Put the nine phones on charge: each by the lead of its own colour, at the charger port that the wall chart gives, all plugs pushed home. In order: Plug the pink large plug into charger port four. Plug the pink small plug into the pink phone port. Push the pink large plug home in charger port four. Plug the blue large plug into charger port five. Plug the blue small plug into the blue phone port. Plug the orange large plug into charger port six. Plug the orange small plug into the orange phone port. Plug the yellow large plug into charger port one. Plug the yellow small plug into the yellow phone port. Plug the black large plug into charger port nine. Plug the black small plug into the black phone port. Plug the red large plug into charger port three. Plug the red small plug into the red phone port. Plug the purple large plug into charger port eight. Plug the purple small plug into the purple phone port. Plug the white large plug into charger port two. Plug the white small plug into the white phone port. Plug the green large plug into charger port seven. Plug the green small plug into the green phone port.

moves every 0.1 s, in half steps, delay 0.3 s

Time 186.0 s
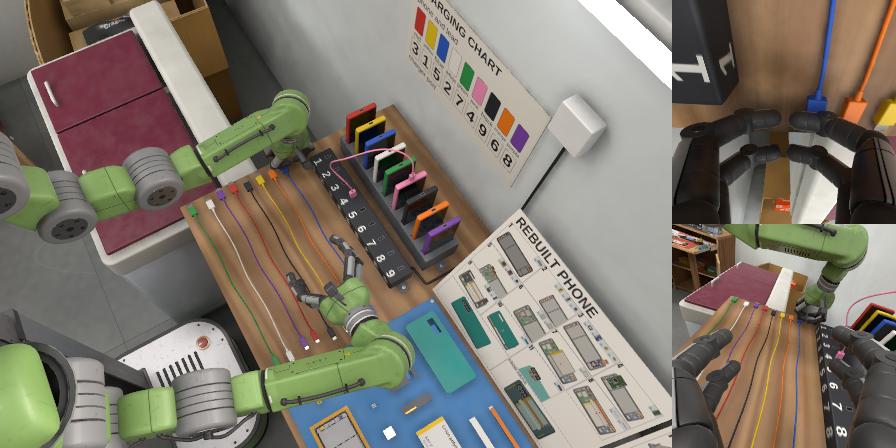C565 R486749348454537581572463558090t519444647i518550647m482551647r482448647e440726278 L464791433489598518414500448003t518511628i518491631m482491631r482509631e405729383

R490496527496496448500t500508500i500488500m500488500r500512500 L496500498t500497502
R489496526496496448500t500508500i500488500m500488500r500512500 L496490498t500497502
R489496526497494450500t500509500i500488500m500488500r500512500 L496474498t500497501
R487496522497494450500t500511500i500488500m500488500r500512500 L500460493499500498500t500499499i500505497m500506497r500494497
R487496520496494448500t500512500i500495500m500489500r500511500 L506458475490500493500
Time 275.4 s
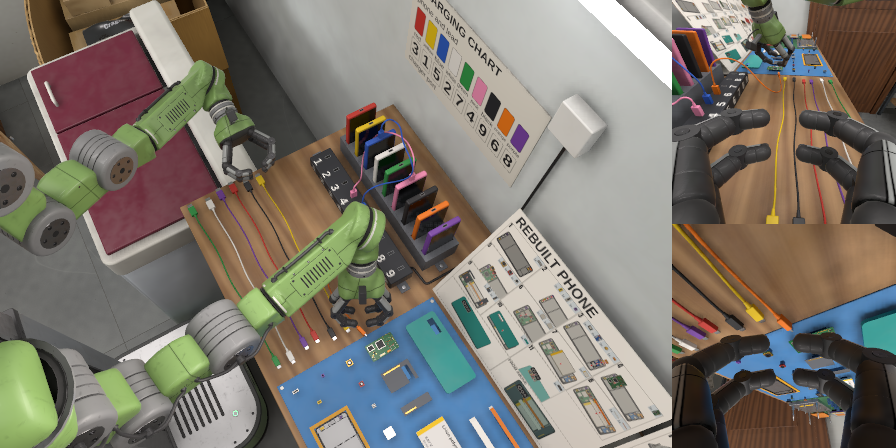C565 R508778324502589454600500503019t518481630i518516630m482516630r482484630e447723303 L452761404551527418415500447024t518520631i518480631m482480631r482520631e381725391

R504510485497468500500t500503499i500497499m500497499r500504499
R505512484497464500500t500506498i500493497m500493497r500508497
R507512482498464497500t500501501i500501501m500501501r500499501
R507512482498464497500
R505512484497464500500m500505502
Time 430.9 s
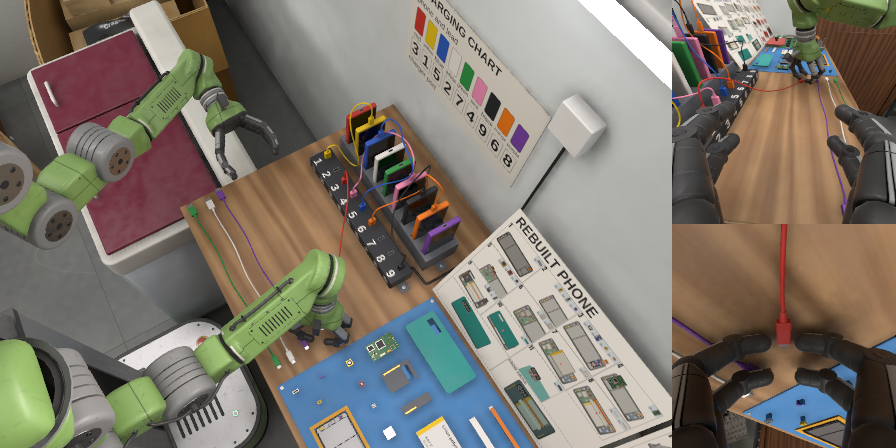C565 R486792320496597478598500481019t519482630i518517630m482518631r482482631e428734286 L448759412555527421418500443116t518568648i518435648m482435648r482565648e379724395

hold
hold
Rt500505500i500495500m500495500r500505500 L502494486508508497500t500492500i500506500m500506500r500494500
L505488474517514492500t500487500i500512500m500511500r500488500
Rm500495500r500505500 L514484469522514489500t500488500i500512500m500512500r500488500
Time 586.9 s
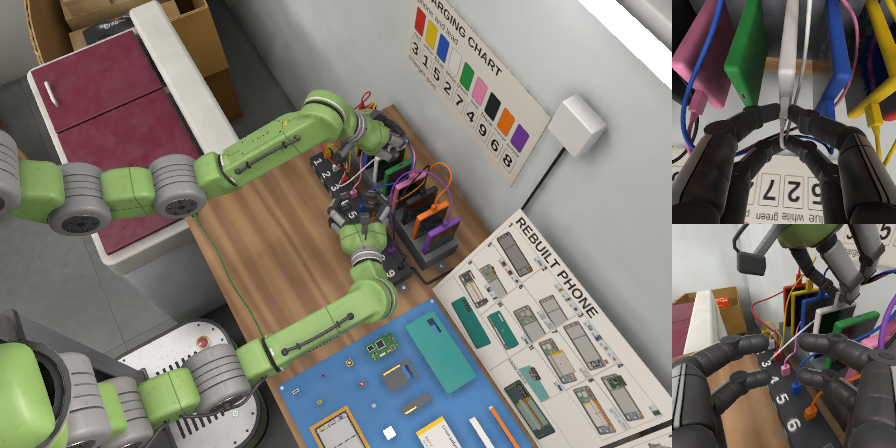C565 R506752382491524597600500509024t518480631i518520630m482520630r482480631e443736287 L527745414559575528451506587001t518508645i518491646m482498646r482507647e420722374

R502494463506498501500 L488500491501500504500t500508501i500491501m500484501r500512500
R500494457506498501500 L482500489500500507500t500504501i500494501m500487502r500510501
R501492454506500501500 L475498486497500510500t500501500i500498500m500491501
R502494453506500501500 L470500483496500511500t500499500
R503494455506498501500 L464498479497500512500t500496499i500505499m500503500r500496499
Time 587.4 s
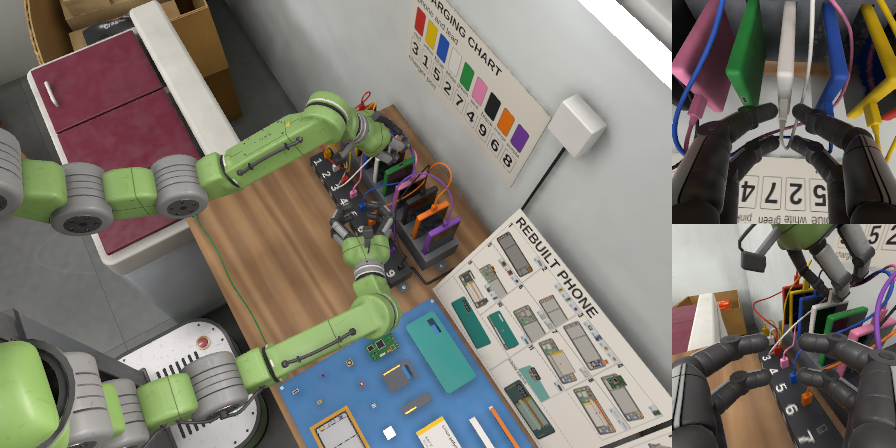C565 R507751375491520597600500510024t518480631i518520630m482520630r482480631e442737283 L526745413557577530451502587017t518517647i518484646m482484646r482516646e420721373

R503494455506498501500 L456496475497500510500t500492497i500512496m500513497r500487496
R503494455506500501500 L448490471498500507500t500488495i500518493m500521493r500479492
R502494456506500501500 L436482465496500505500t500503501i500497501m500501501r500499501
R501492459506498501500 L426470458498500504500
R500494467504498499500 L418460454m500490504r500510504
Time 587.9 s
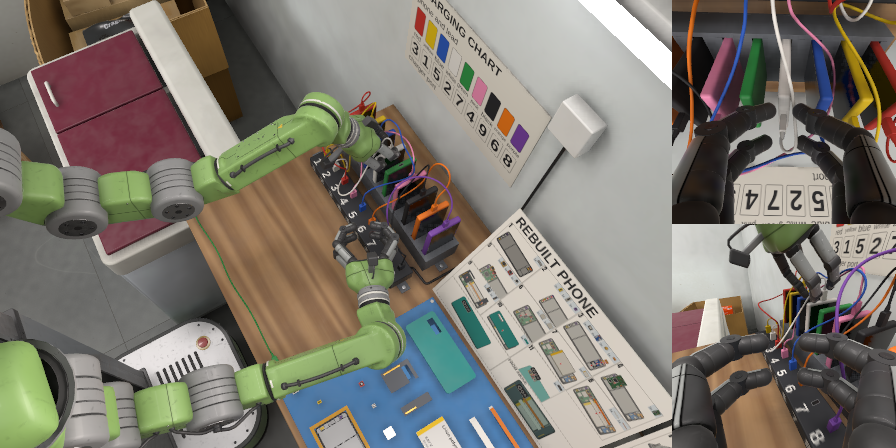C565 R509750363490515598600500510024t518480631i518520630m482520630r482480631e440738279 L517745408550582527451500587006t518512645i518489644m482486645r482515645e416724371

R500496477504500499500 L418456454r500505502
R501498482 L432464463m500498500r500501500
R501498482 L455476477
R500498490 L478488491
L493494498
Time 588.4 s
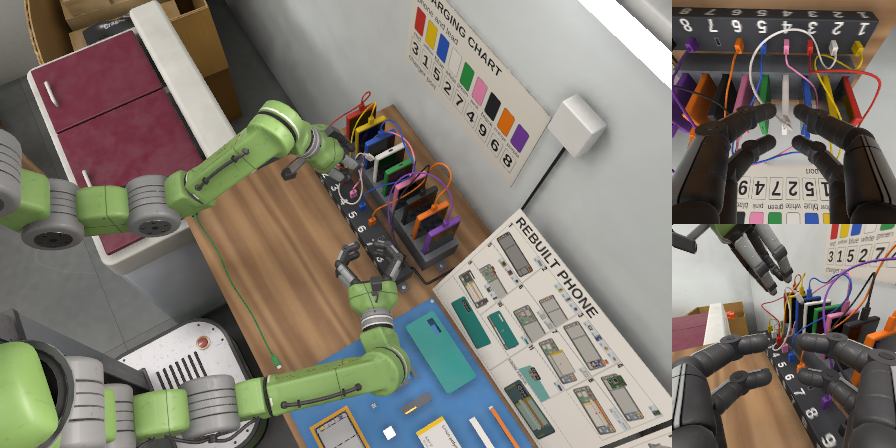C565 R510749353490511599599500510024t518480631i518520630m482520630r482480631e440738276 L495735395549583527451500587016t518516647i518484646m482483647r482517647e404728365

hold
hold
hold
hold
hold
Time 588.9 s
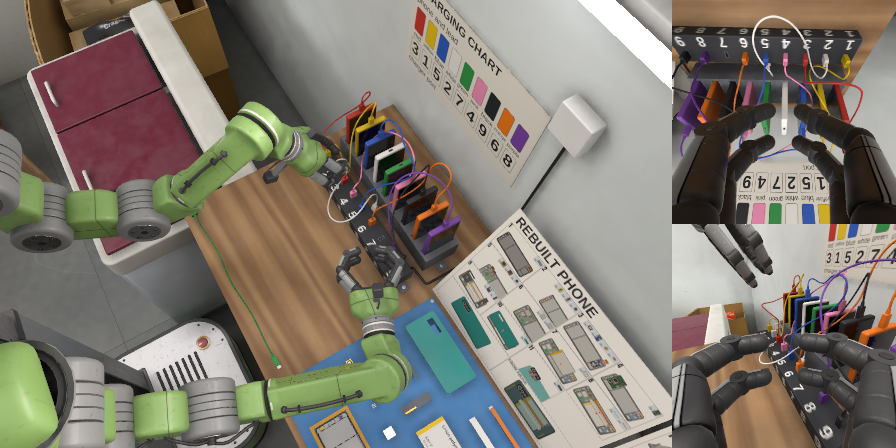C565 R510749352490511599599500510024t518480631i518520630m482520630r482480631e440738276 L493734394548584527451500587017t518517647i518484646m482483646r482516647e403728365

hold
hold
R488516501499496498500 L496514491
R476536501496490498500 L493530478502502496500
R461560502492484499500 L491554464504506492500
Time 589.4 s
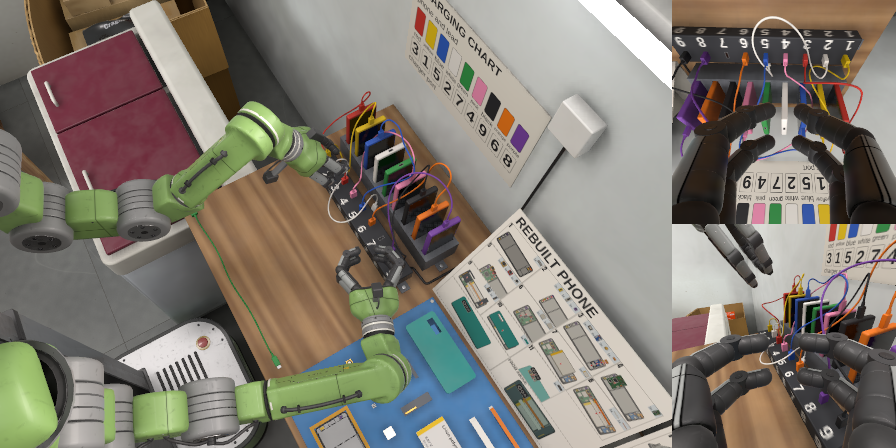C565 R510749352490511599599500510024t518480631i518520630m482520630r482480631e440738276 L493734394548584527451500587017t518517647i518484646m482483646r482516647e403728365

R451580505489480498500 L491570454504508489500
R446590505488478497500 L495582451504506492500
R448588504488478497500 L503586458504506492500
R458570504490482497500 L513584470504506492500
R470548503492488499500 L518580481502506493500
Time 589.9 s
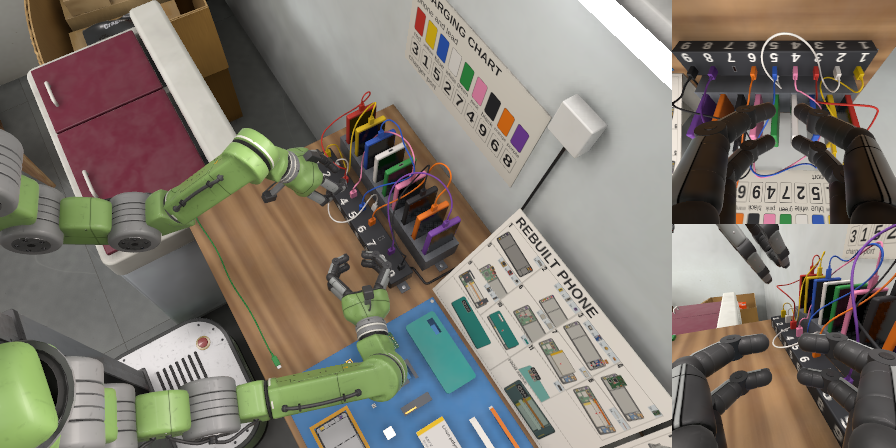C565 R501764353478517596597500523024t518480631i518520630m482520630r482480631e441741277 L492747386553580527455500589017t518517647i518484646m482483646r482516647e393738359

R486522501494494499500 L524562495501504494500
R494506499 L529546505
L530534513500500497500
R497498500 L528528514
L521522512
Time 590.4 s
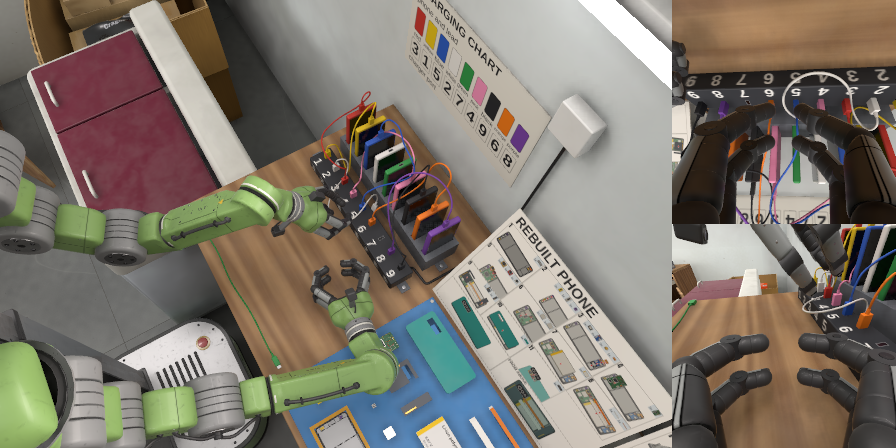C565 R493778353467524591594500534024t518480631i518520630m482520630r482480631e442742278 L497767380558577526459500591017t518517647i518484646m482483646r482516647e389744358

L514514509
L506510505
L502506503
hold
hold
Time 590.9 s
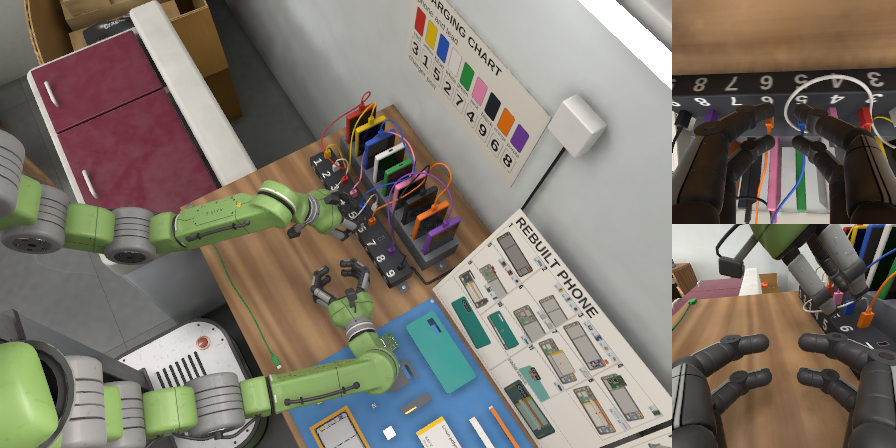C565 R493778353467524591594500534024t518480631i518520630m482520630r482480631e441742278 L504774383558577526458500591017t518517647i518484646m482483646r482516647e392744359

hold
Lt500495500i500504500m500505500r500495500
hold
Lt500495500i500504500r500495500
Lt500495500i500504500m500505500r500494500
Lt500495500i500504500m500505500r500495500
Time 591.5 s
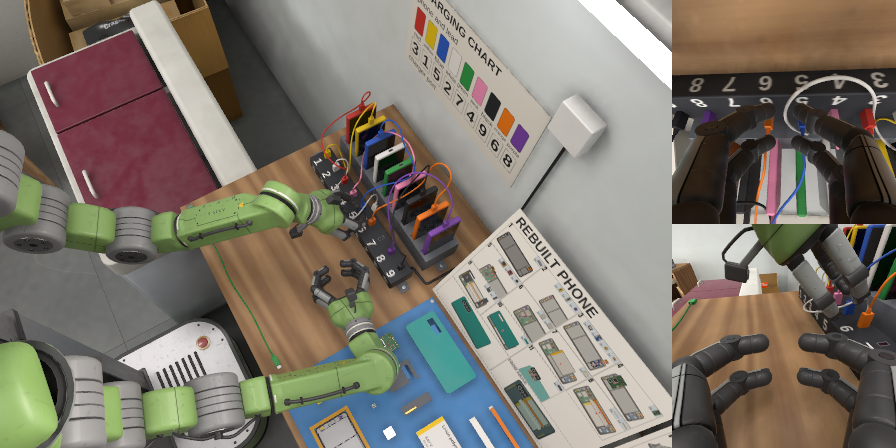C565 R493778353467524591594500534024t518480631i518520630m482520630r482480631e441742278 L504774383559577526458500591011t518513647i518486646m482486647r482514647e392744359

Lt500495500i500504500m500505500r500494500
Lt500495500i500505500m500505500r500494500
Lt500494500i500505500m500505500r500494500
Lt500493500i500506500m500506500r500494500
Lt500493499i500507499m500507499r500494499
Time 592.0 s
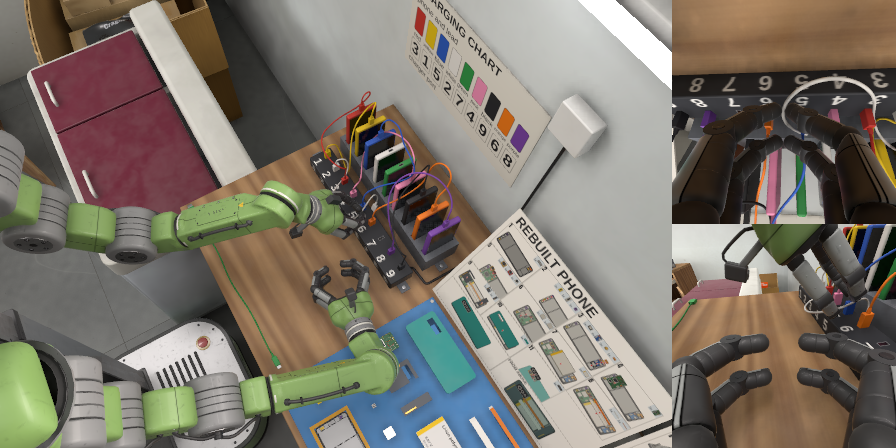C565 R493778353467524591594500534024t518480631i518520630m482520630r482480631e441742278 L504774383559577526458500591001t518507647i518490647m482492647r482507647e392744359

Lt500494497i500507497m500506497r500493497
Lt500488494i500515493m500514493r500485493
Lt500484492i500521490m500520490r500479489
Lt500482491i500523489m500521489r500478488
hold
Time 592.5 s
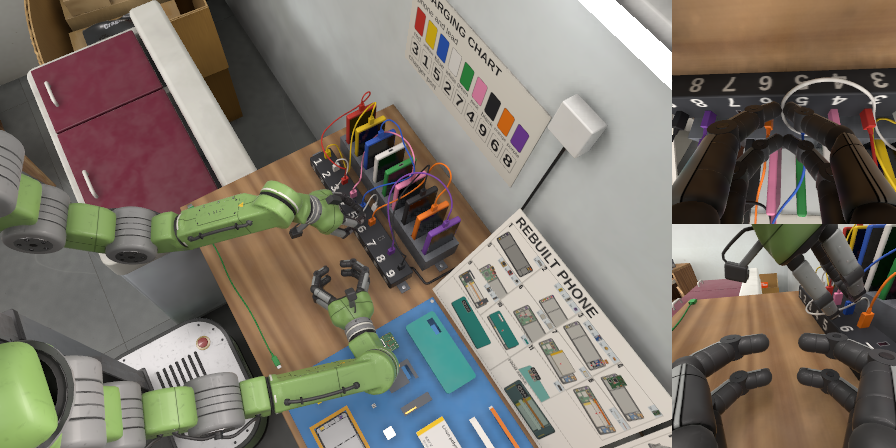C565 R493778353467524591594500534024t518480631i518520630m482520630r482480631e441742278 L504774383559577526458500591000t518506649i518490648m482493648r482505648e392744359

hold
hold
hold
hold
hold
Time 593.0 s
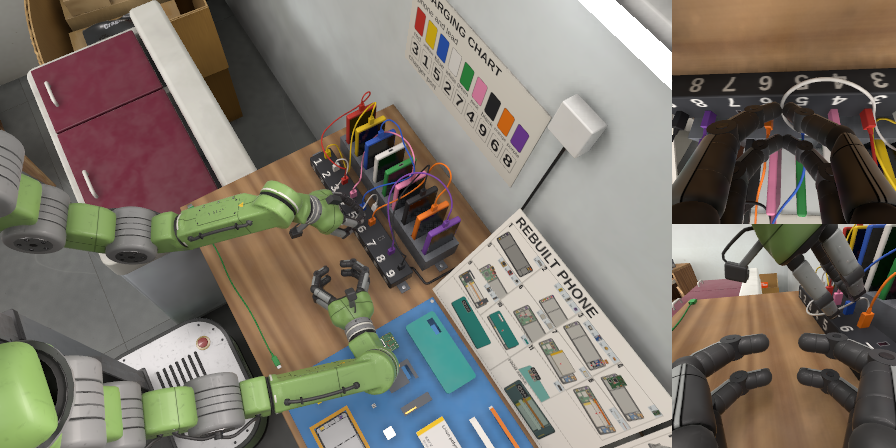C565 R493778353467524591594500534024t518480631i518520630m482520630r482480631e441742278 L504774383559577526458500591000t518505648i518490648m482494648r482504648e392744359

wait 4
L497496500500502500500
L496492498500506503500
L495484494498510504500
L493476490498512504500
L489472488499514506500
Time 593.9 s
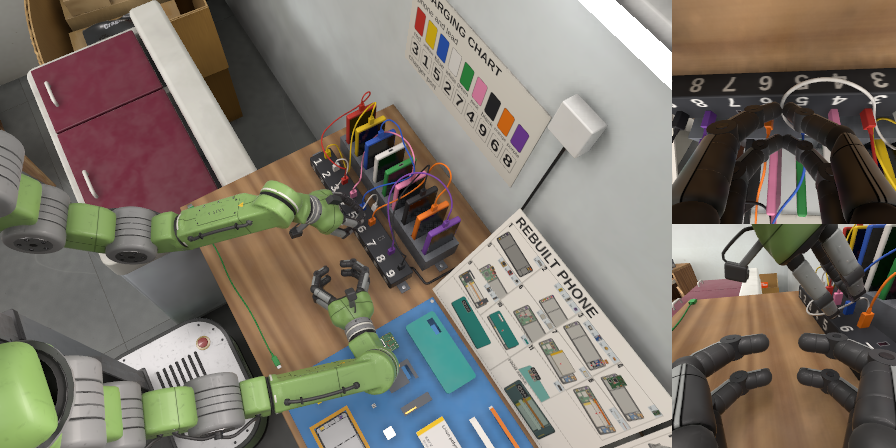C565 R493778353467524591594500534024t518480631i518520630m482520630r482480631e441742278 L504774383559577526460500591000t518505648i518490648m482494648r482504648e393744359

L483474488498516507500
L478476487498516507500
L472480486499514506500
L471480485498512504500
L471482485498512504500
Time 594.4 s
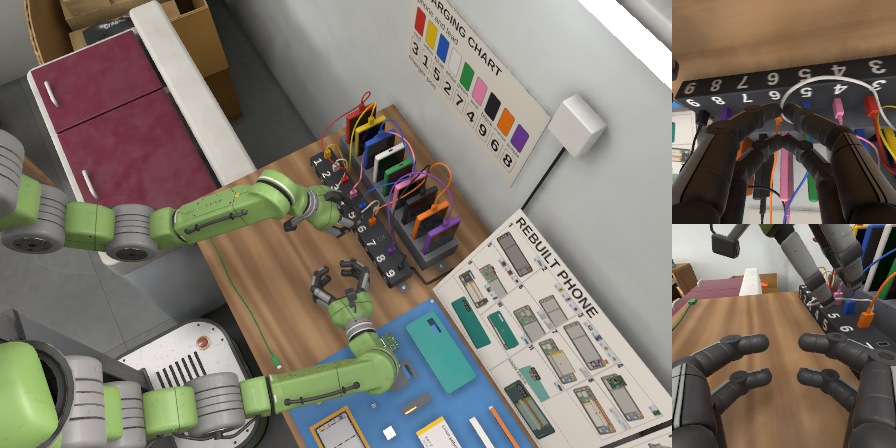C565 R493778353467524591594500534024t518480631i518520630m482520630r482480631e441742278 L501768380557580517471500596000t518505648i518490648m482494648r482504648e392742360

L475484486499512506500
L480488490
L486494495500504503500
hold
hold
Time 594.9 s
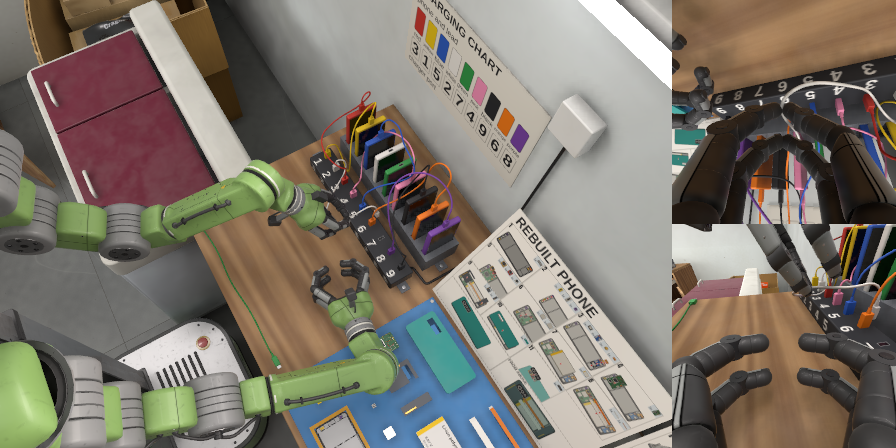C565 R493778353467524591594500534024t518480631i518520630m482520630r482480631e441742278 L494763376555583510482500598000t519505648i518490648m482494648r482504648e389742359

hold
hold
hold
hold
hold
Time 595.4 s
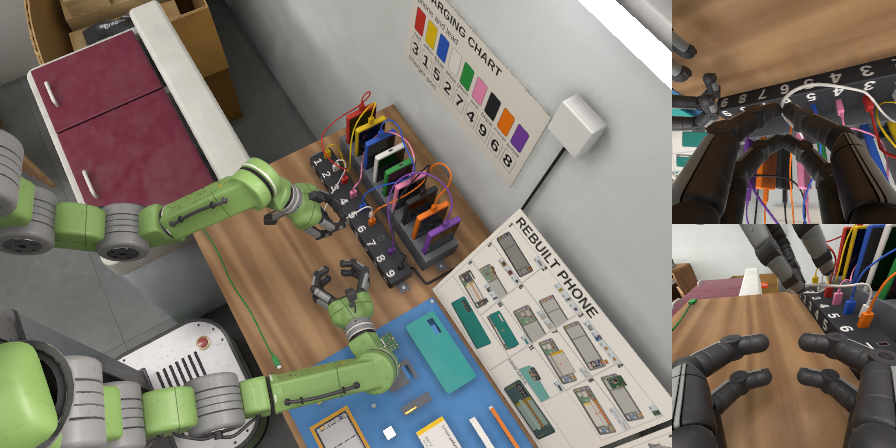C565 R493778353467524591594500534024t518480631i518520630m482520630r482480631e441742278 L494763375555583510483500599000t519505648i518490648m482494648r482504648e389742360

hold
hold
hold
R497494492495496494500 L495498496500508500500
R497488482489494488500 L491500494500520500500
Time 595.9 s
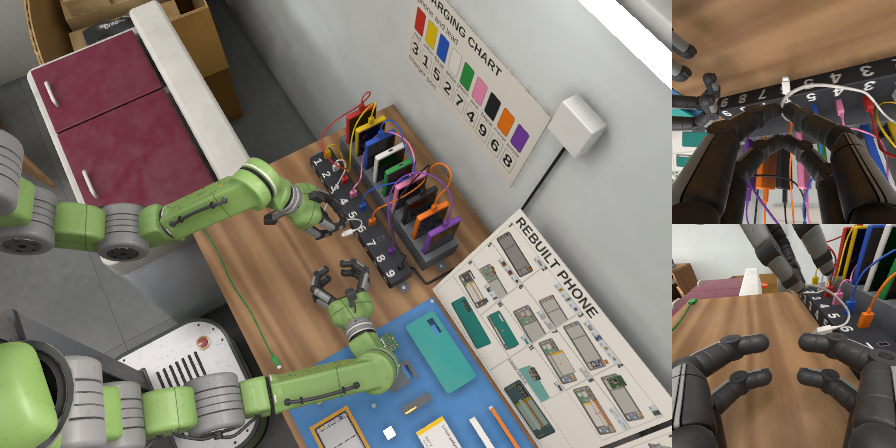C565 R493778353467524591594500534024t518480631i518520630m482520630r482480631e441742278 L494763375555583510483500599000t519505648i518490648m482494648r482504648e389742360

R498482474484492485500 L486504491498532501500
R497478470480488480500 L482506489500544503500
R495474464475486476500 L480506487500550503500
R496470458471484475500 L482508486500550503500
R497470460470482473500 L483512488500550503500
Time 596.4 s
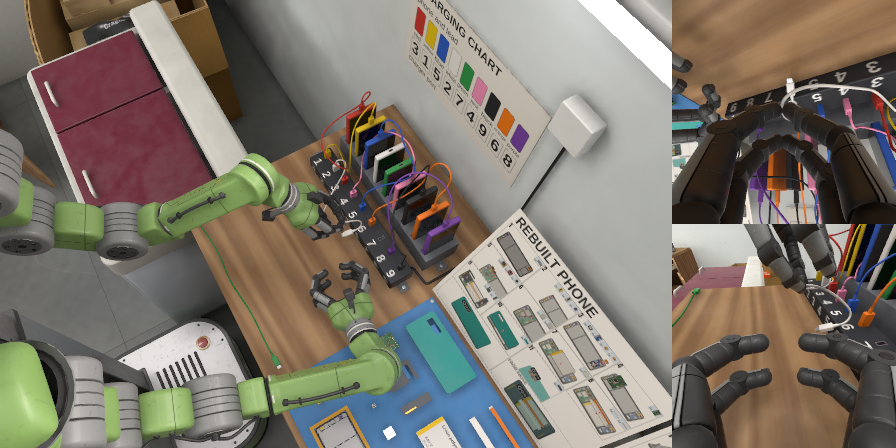C565 R493776349466535587592495538024t518480631i518520630m482520630r482480631e440740277 L492764374555584500501500600000t519505648i518490648m482494648r482504648e387742361

R499472466470482473500 L482516489501550504500
R500474470470482473500 L481518492502550503500
R501474474468482471500 L482520493502550503500
R500478477468482471500 L484522495502550503500
R501478482468482471500 L482522493501548502500
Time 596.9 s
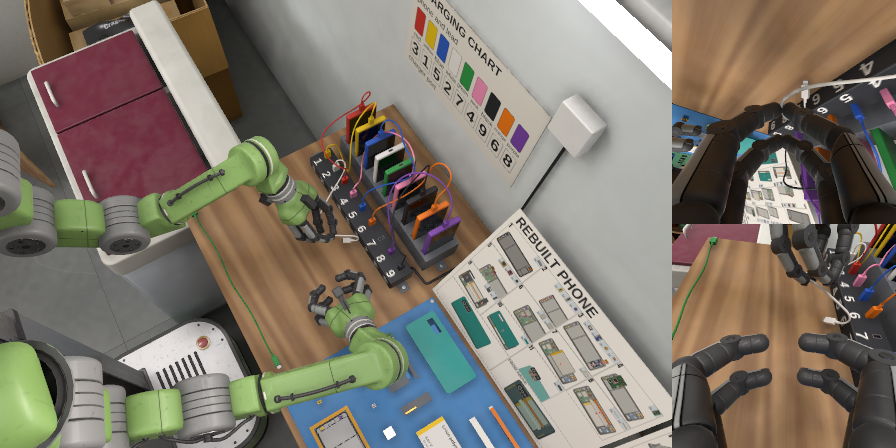C565 R493769339467564569583486554024t518480631i518520630m482520630r482480631e439734277 L487768370547585476546500589000t519505648i518490648m482494648r482504648e389742364

R501480484468482471500 L476524495500542503500
R502480486468482471500 L470524497500538503500
R501480484468482471500e492478516 L468524497500534500500e504500505
R501480484470482473500e486476515 L465526497500530500500e495510504
R501482484470484473500e485476514 L463526498500528500500e498510501
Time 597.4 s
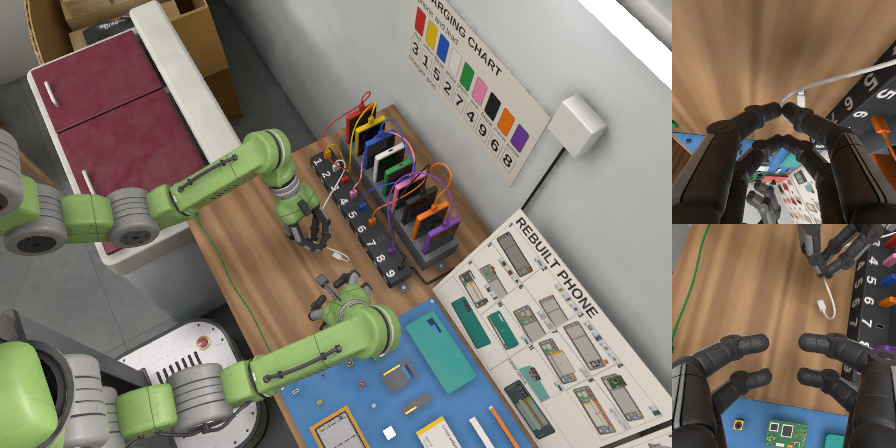C565 R494764332480590539567483572024t518480631i518520630m482520630r482480631e437730281 L481775368529586459581500559000t519505648i518490648m482494648r482504648e392740368

R501484484468484471500 L464524499500526500500e494506502
R501482484468482471500 L467520500500522500500
R501484484470484473500 L467520503500518500500
R500484487474486475500 L468516504500516500500
R499486488476488478500 L470514503500514500500
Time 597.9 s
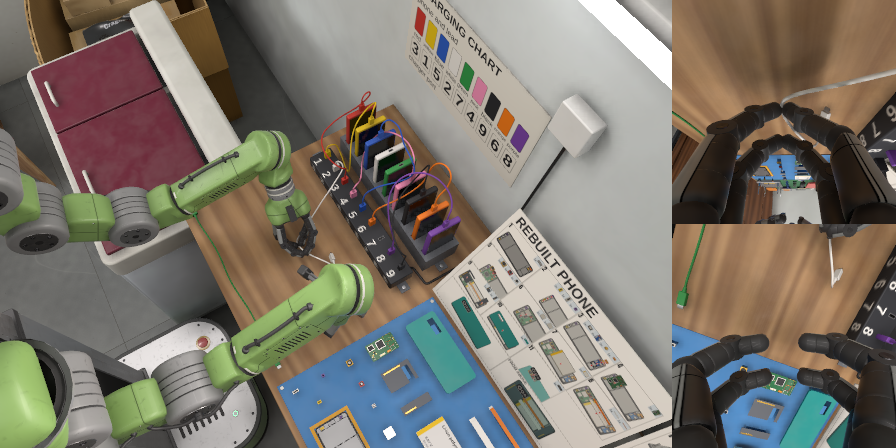C565 R496760327501599510551490585024t518480631i518520630m482520630r482480631e433726284 L472781367518586453593500536000t519505648i518490648m482494648r482504648e390742368

R500490490482490483500 L476510501500510500500
R500492490486492488500 L483506500501508502500
R498496494491496492500
L496500498
R499500498500500500500 L497500500
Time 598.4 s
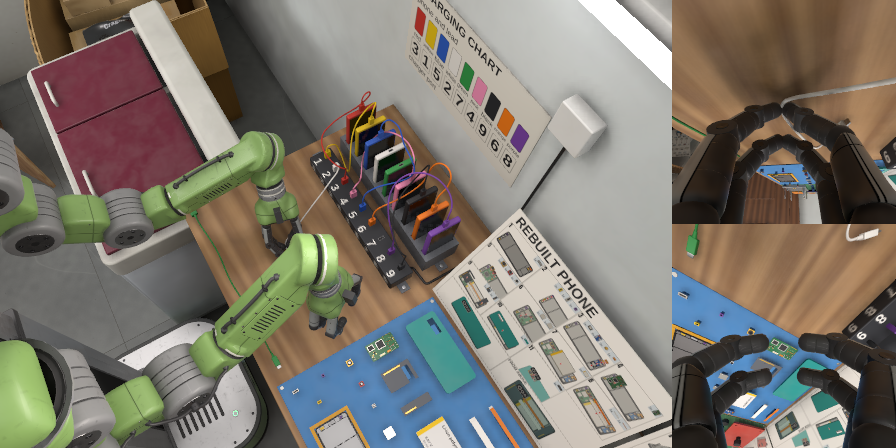C565 R497757323519598492541499591024t518480631i518520630m482520630r482480631e429729286 L465785368513587452597500525000t519505648i518490648m482494648r482504648e387743368

hold
hold
Lt500484492r500479489
Lt500491494i500515492m500513493r500487492
Lt500504497i500501497m500498497r500503497
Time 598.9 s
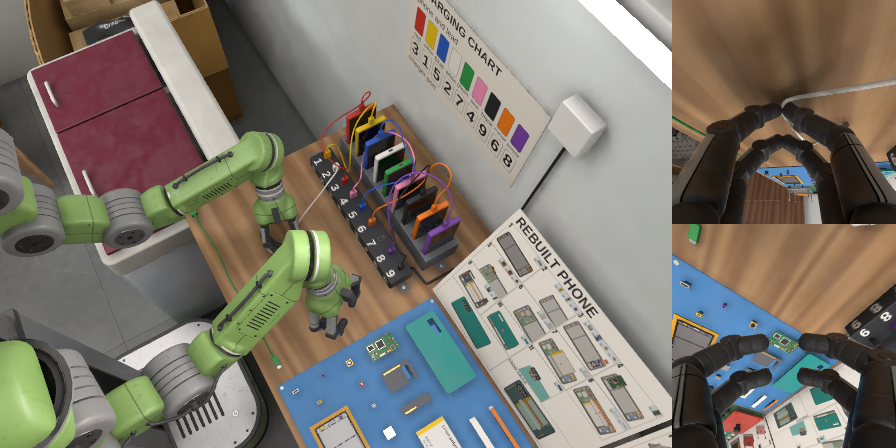C565 R497757323521597491540500592024t518480631i518520630m482520630r482480631e429729286 L465785368512587452597500525000t519505648i518490648m482494648r482504648e387743368

Lt500513498i500491498m500488499r500514498
Lt500514499i500489500m500487500r500515500
Lt500513500i500489501r500512501
Lt500506500i500495500
Lt499500500i500498500
Lt500498500
hold
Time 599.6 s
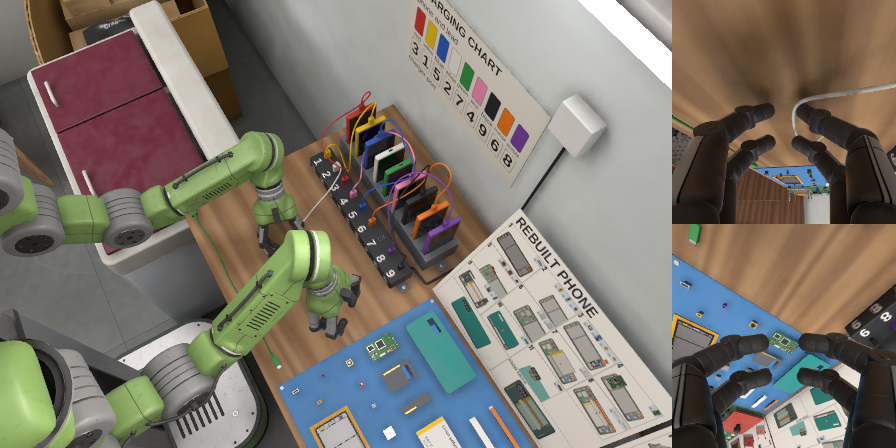C565 R497757323520597491540500592024t518480631i518520630m482520630r482480631e429729286 L465785368512587452597500525025t519521646i518481647m482482647r482518647e387743368

hold
hold
hold
hold
L499498498
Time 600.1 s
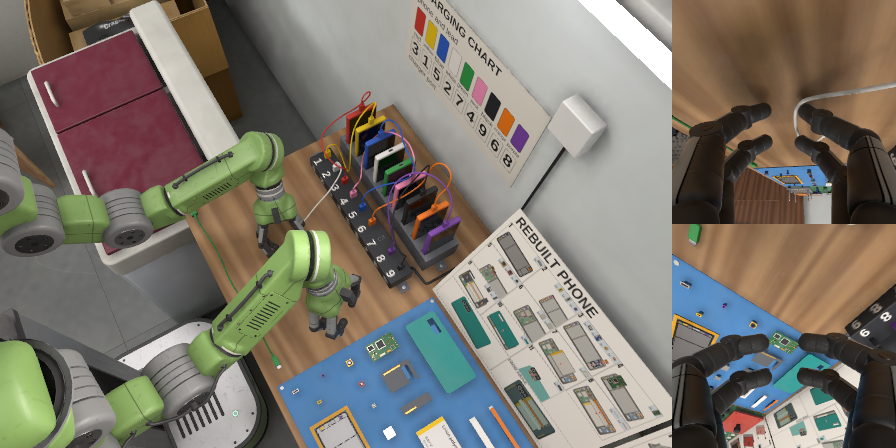C565 R497757323520597491540500592024t518480631i518520630m482520630r482480631e429729286 L465785368512587452597500525024t519520646i518480646m482481647r482519647e387743368

L499490498
L499478498
L497466500498498501500
L497458502496494505500
L498462507492484519500
L497472512485474534500
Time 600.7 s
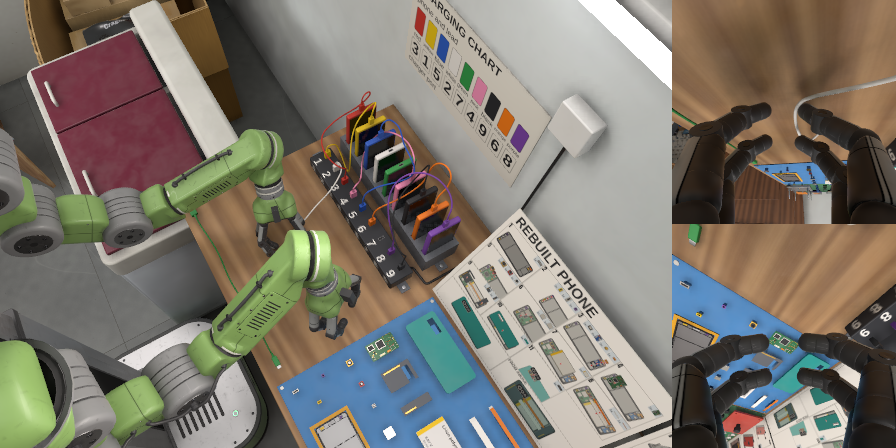C565 R497757323520597491540500592024t518480631i518520630m482520630r482480631e429729286 L465781368512586451597500525024t519520646i518480646m482481647r482520647e387742368

L499480518481464544500
L498484521480458550500
L496484521480456553500
R497498500 L493484520478456554500
L493486520478456554500
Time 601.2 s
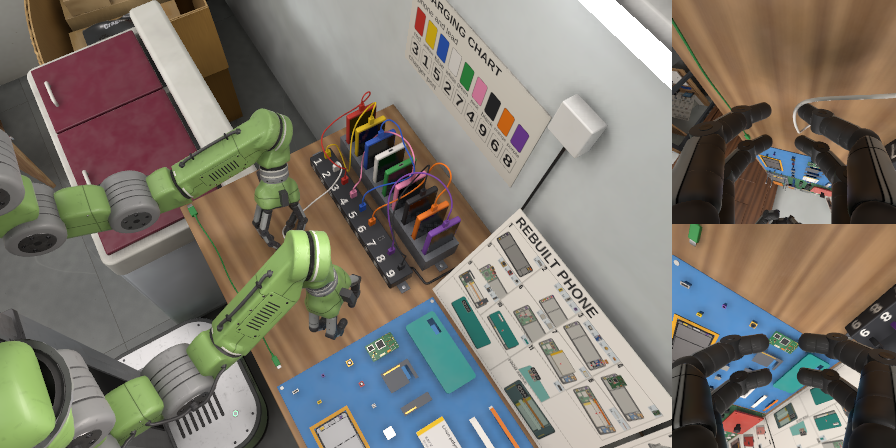C565 R497757323520597491540500592024t518480631i518520630m482520630r482480631e429729286 L464774372500581442581534547024t519520646i518480646m482481647r482520647e395730374

L493488520480456553500
L493486520480456553500
L493486520478456554500e526466541
L493488520478456554500e517482540
L490490520480456553500e509498536
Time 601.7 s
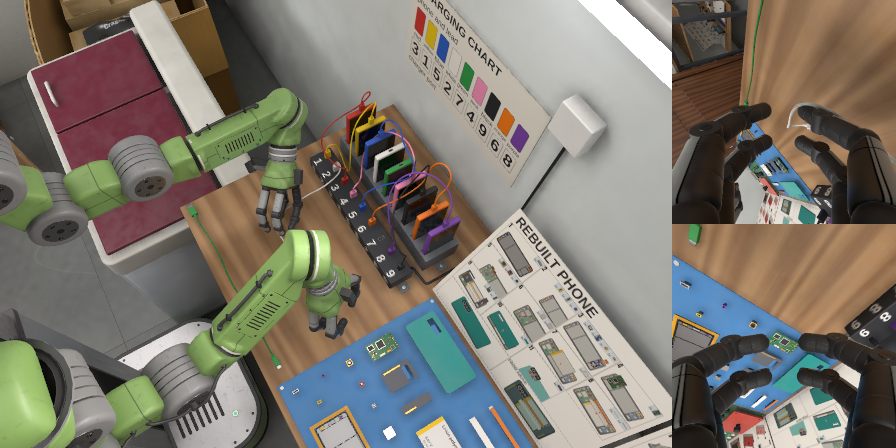C565 R497757323521597491540500592024t518480631i518520630m482520630r482480631e429729286 L463770377491565424530574560024t519520646i518480646m482481647r482520647e404715384

L490492520479456551500e503506533
L492496519479456551500e496514531
L492500519480456553500e492516526
L490504520478456554500e484520522
L490502517477456552500e475528514
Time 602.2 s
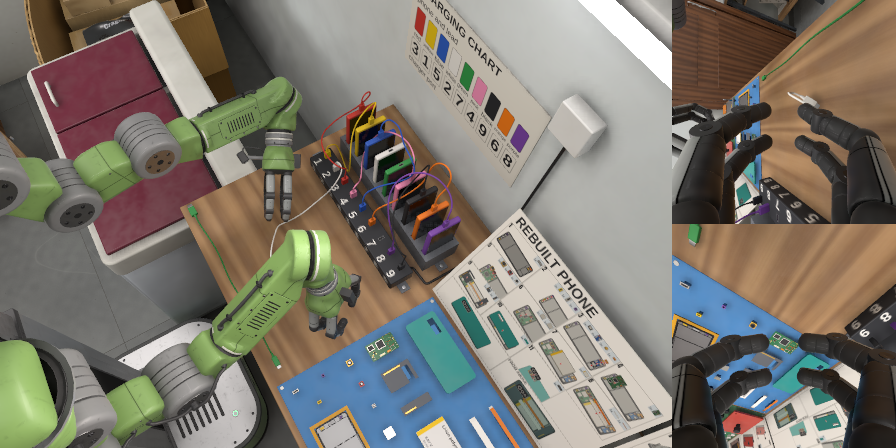C565 R497757323521597491540500592024t518480631i518520630m482520630r482480631e429729286 L461767383498544410468585543024t519520646i518480646m482481647r482520647e405714393

L490502517477456552500
L490502517480456553500
L490502517480456553500
L489504516480456553500
L490502517477456552500
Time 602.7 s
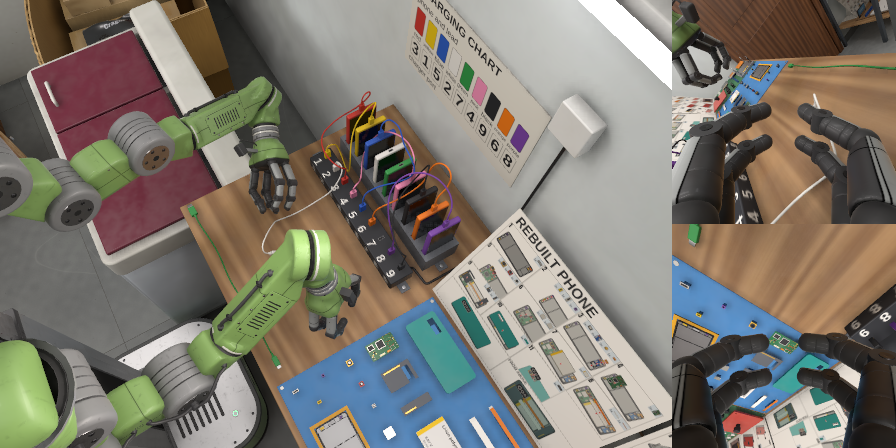C565 R497757323520597491540500592024t518480631i518520630m482520630r482480631e429729286 L460768388518529406420560504024t519520646i518480646m482481647r482520647e399719396

L490500517479456551500
L492502516480458550500
L493502510485466539500
L495500506489478526500
L497498502494488512500
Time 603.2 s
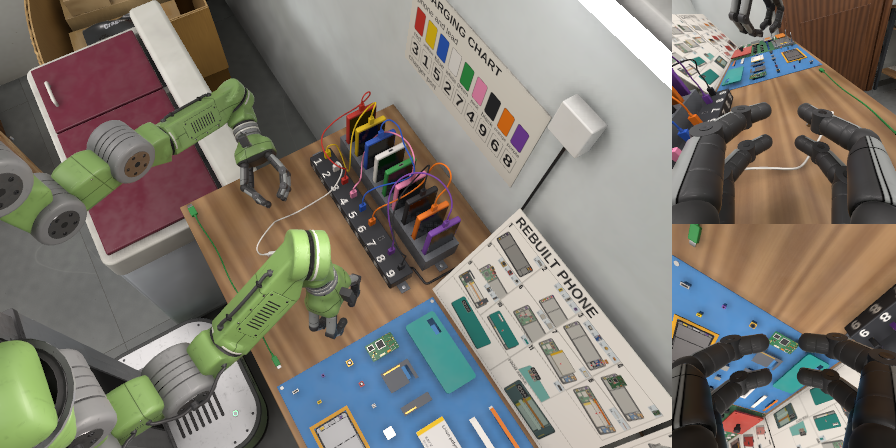C565 R497757323520597491540500592024t518480631i518520630m482520630r482480631e429729286 L458769394544527414410509457024t519520646i518480646m482481647r482520647e388721392

hold
L499498498500500500500
hold
hold
hold
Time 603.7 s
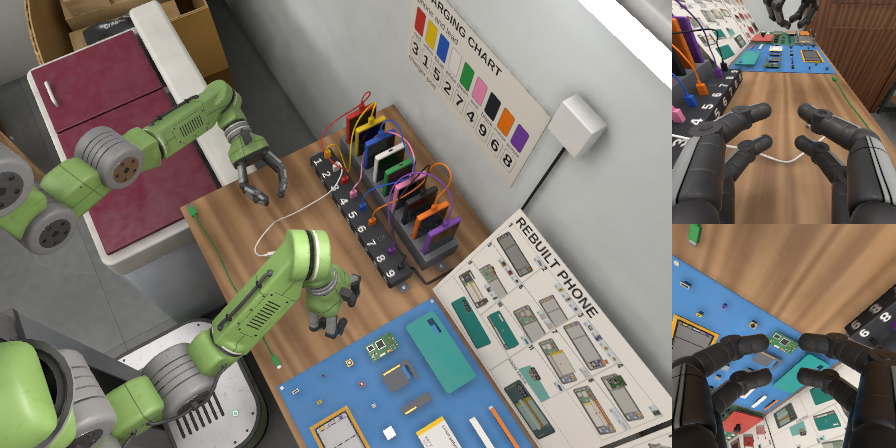C565 R497757323520597491540500592024t518480631i518520630m482520630r482480631e429729286 L458769395548527417413500450024t519520646i518480646m482481647r482520647e385721390

hold
hold
hold
hold
hold
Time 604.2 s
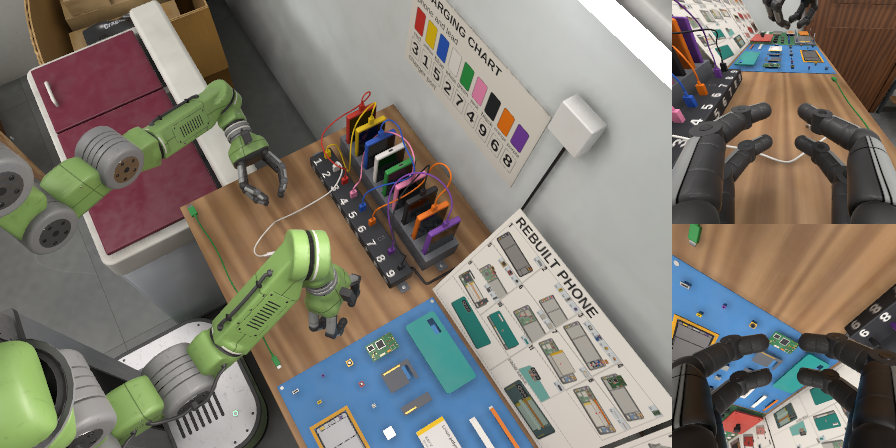C565 R497757323521597491540500592024t518480631i518520630m482520630r482480631e429729286 L458769395548527417413500450024t519520646i518480646m482481647r482520647e385721390

hold
hold
hold
hold
hold
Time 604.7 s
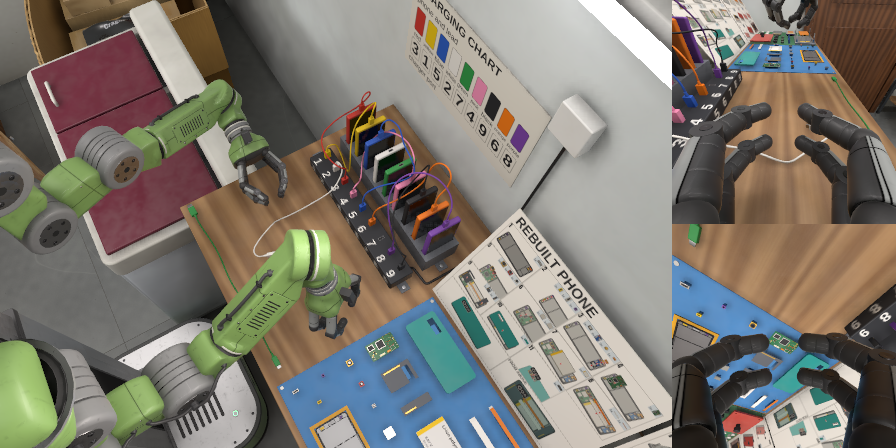C565 R497757323521597491540500592024t518480631i518520630m482520630r482480631e429729286 L458769395548527417413500450024t519520646i518480646m482481647r482520647e385721390

hold
hold
hold
hold
hold
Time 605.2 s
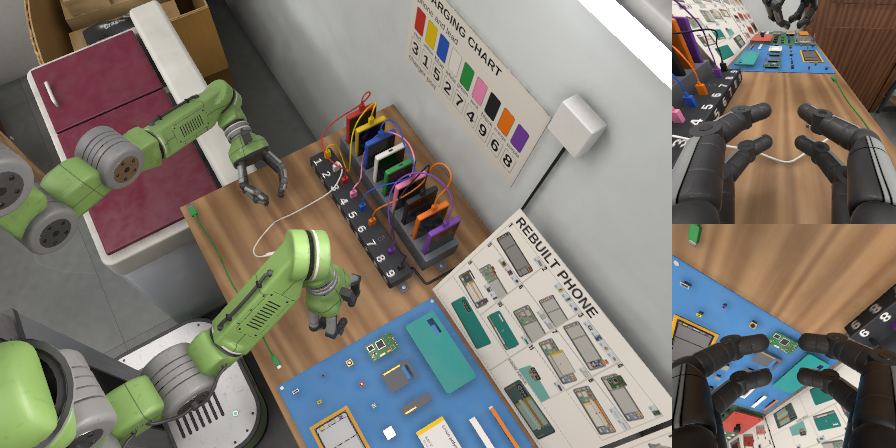C565 R497757323521597491540500592024t518480631i518520630m482520630r482480631e429729286 L458769395548527417413500450024t519520646i518480646m482481647r482520647e385721390

hold
hold
hold
hold
hold
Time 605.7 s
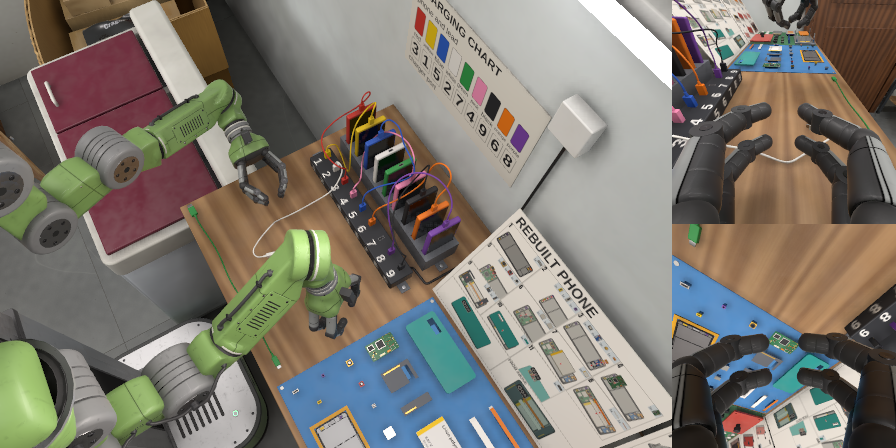C565 R497757323521597491540500592024t518480631i518520630m482520630r482480631e429729286 L458769395548527417413500450024t519520646i518480646m482481647r482520647e385721390

R484506515500492500500t500502500i500499501m500498500r500502500e501498502 L497492510500498500500e497508502
R467512533500484500500t500503499i500498500m500498499r500502499e482500499 L494482522500494500500e492510503
R444520555500474500500t500504498i500495498m500495498r500506498e469498499 L492478529500494500500e491510504
R427524573500464500500t500500499i500499500m500499500r500501500e464498499 L492478529500494500500e492508506
R419530581500460500500t500499501e468508504 L493486518e496504505
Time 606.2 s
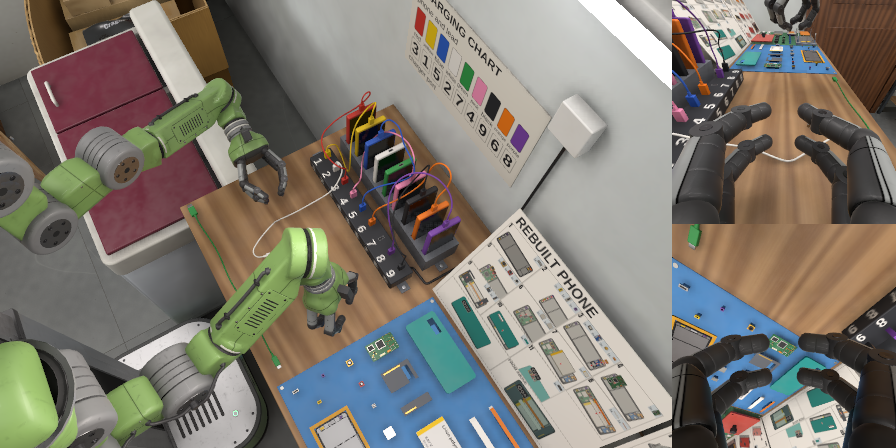C565 R494758327521597492535500594022t518482631i518520631m482519630r482481630e427729286 L458767397549527418414500448024t519520646i518480646m482481647r482520647e384722390

R419532581502460499500i500501501r500498501e486506505 Le500502503
R421538582503460500500m500501501
R422544579501462502500
R423550578501462502500
R428552574501464502500
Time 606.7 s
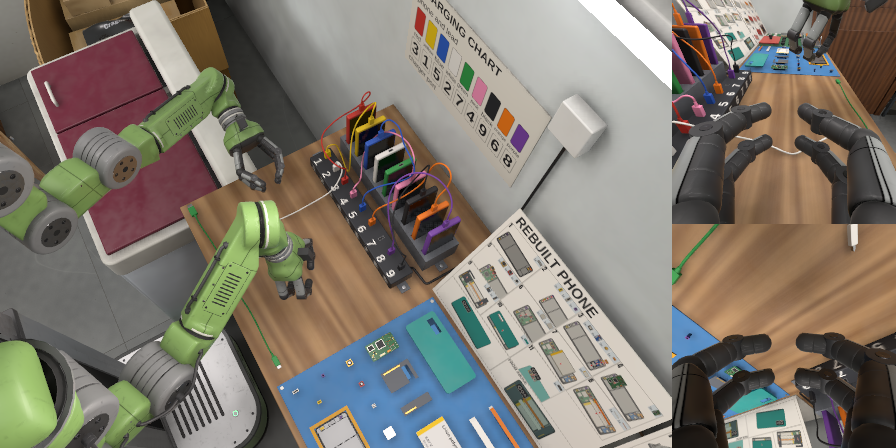C565 R473766349523597499500501600020t518482631i518518630m482517630r482483630e419731288 L457764401552527419416500446024t519520646i518480646m482481647r482520647e383723391

R442542559503472500500
R459528539503480500500
R480514517
R495504504
hold
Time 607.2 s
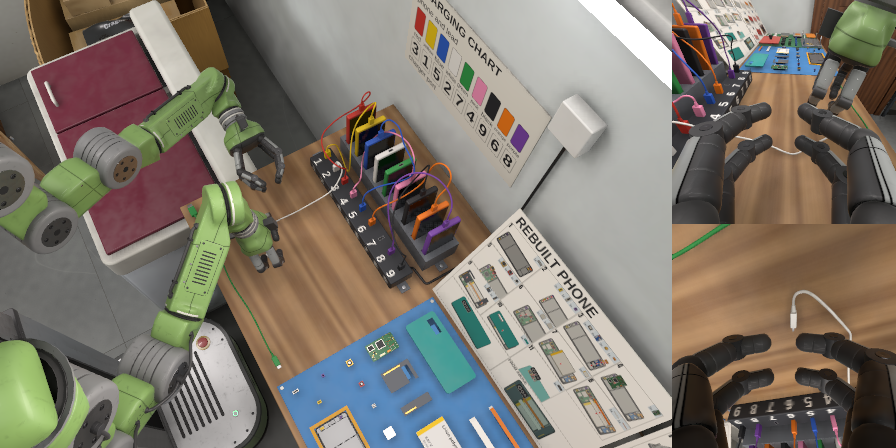C565 R456778366522597505473501596020t518482631i518518630m482518631r482482630e416735292 L457764401552527419416500446024t519520646i518480646m482481647r482520647e383723391

hold
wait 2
R499498496 L500498497
R501500494 L501498494
hold
hold
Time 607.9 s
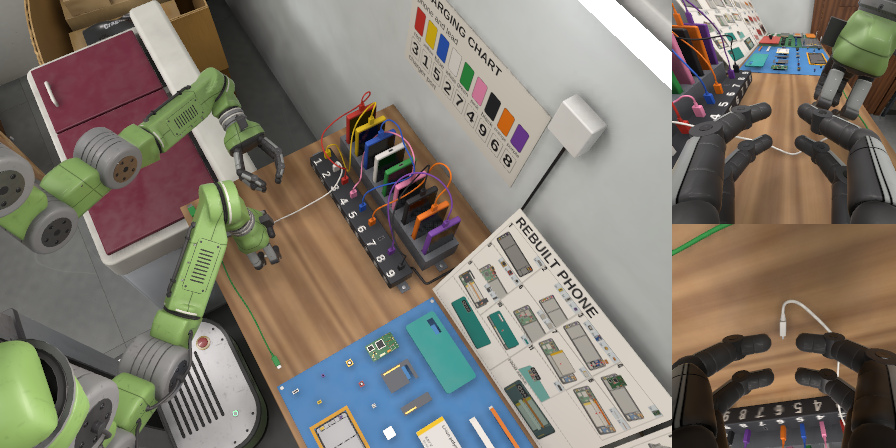C565 R456779367522597506472500596020t518482631i518518630m482518631r482482630e416736292 L457764401552527419416500446024t519520646i518480646m482481647r482520647e383723391

hold
R514512502500502500500t500502500i500498500m500498500r500502500 L499498498
R526528505500504500500t500503499i500497499m500497499r500503499
R531538504500506500500i500498500m500498499r500502500
R528540504500506500500i500498499m500497499r500502499
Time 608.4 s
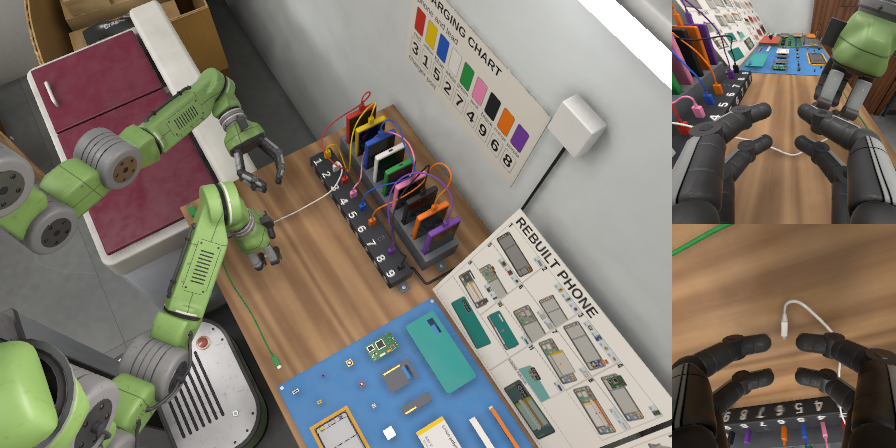C565 R456779367522597506472500596020t518482631i518518630m482518631r482482630e416736293 L457764401552527419416500446024t519520646i518480646m482481647r482520647e383724391

R517534502i500500501m500500501r500500501
R504528499
R498522497t500499501m500501501
R498516497
R499508498
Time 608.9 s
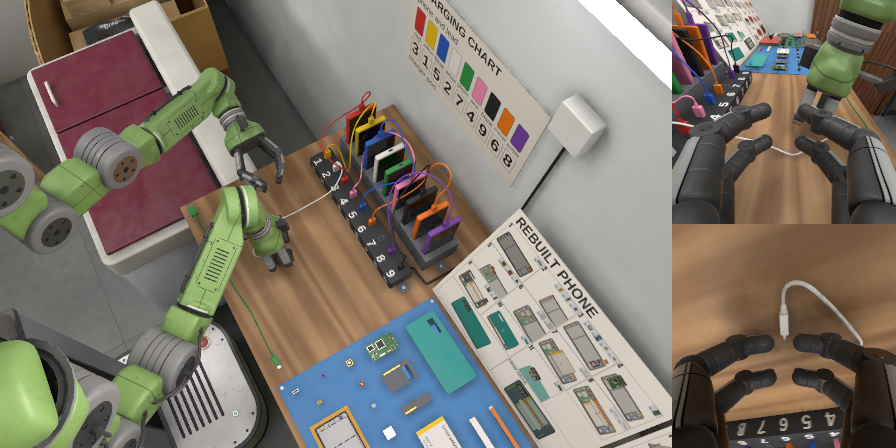C565 R463790369521598505476501597015t518485630i518516631m482515631r482485630e419738295 L457764401552527419416500446024t519520646i518480646m482481647r482520647e383724391

Re500518500
Re500518500
hold
hold
R499500496t500503500i500497500m500497500r500503500e501498502 L502494496507504492500e502508499
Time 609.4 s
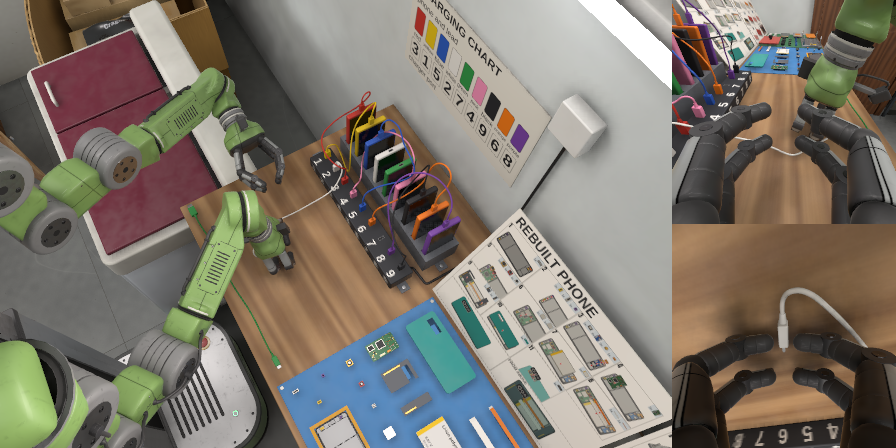C565 R463792369522597505476500597016t518484631i518516631m482515631r482484631e419740295 L457764401552527419416500446024t519520646i518480646m482481647r482520647e383724391

Rt500505500i500495500m500495500r500505500e500506497 L506490495512508483500
Rt500505500i500495500m500495500r500505500 L508484494520514473500
Rt500504500i500495500m500494500r500505500 L512480493526518465500
Rt500503500i500495500m500494500r500505500 L515478494530520460500
Rt500498500i500499500m500494500r500505500 L515476494531522459500
